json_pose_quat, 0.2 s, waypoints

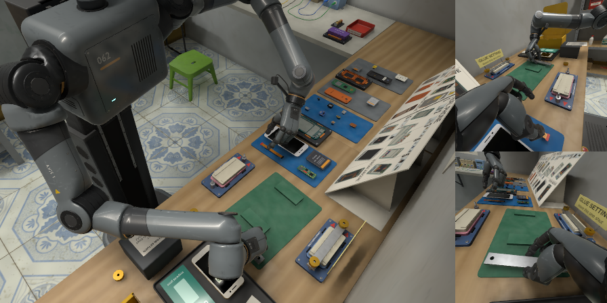R 522 -77 20, -41 21 -89, 58 81 -7, 8, tips 15 29 124, 25 62 125, 6 44 66, -13 41 58. L 429 264 76, -37 -28 -88, -61 79 0, 38, tips 17 -9 124, 27 -83 125, 6 -44 75, -13 -40 67. Base. Camera 682 -429 819, -35 57 -75, 84 54 2
{"right": {"position": [0.522, -0.077, 0.020], "rotation": [0.233, -0.303, -0.923, -0.038], "gripper": 0.008, "thumb": [0.015, 0.029, 0.124], "index": [0.025, 0.062, 0.125], "middle": [0.006, 0.044, 0.066], "ring": [-0.013, 0.041, 0.058]}, "left": {"position": [0.429, 0.264, 0.076], "rotation": [0.228, 0.313, -0.919, 0.076], "gripper": 0.038, "thumb": [0.017, -0.009, 0.124], "index": [0.027, -0.083, 0.125], "middle": [0.006, -0.044, 0.075], "ring": [-0.013, -0.040, 0.067]}, "base": [0.000, 0.000, 0.000]}

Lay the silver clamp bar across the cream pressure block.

{"right": {"position": [0.522, -0.077, 0.021], "gripper": 0.000, "thumb": [0.019, 0.045, 0.120], "index": [0.024, 0.047, 0.120], "middle": [0.006, 0.045, 0.064]}, "left": {"index": [0.026, -0.083, 0.125], "middle": [0.006, -0.044, 0.074]}}
